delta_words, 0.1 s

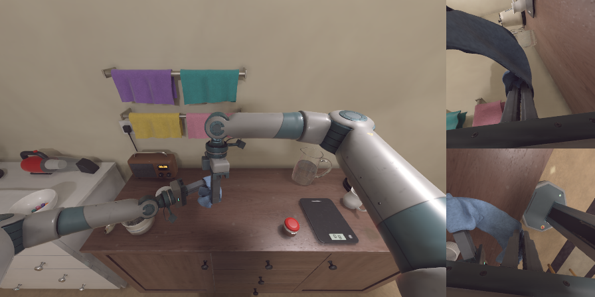R -29 443 327, -5 97 -24, 27 -22 -94, 8. L -63 514 468, 84 6 53, -11 99 6, 4. Base. Head 0 35. Camera 801, 0 58 82, 100 0 0

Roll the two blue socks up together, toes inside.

R left 6 up 14 away 10 tipaway 2 ccw 1 close 2 L down 1 tipaway 6 tipleft 4 open 1 B500500500 E499500
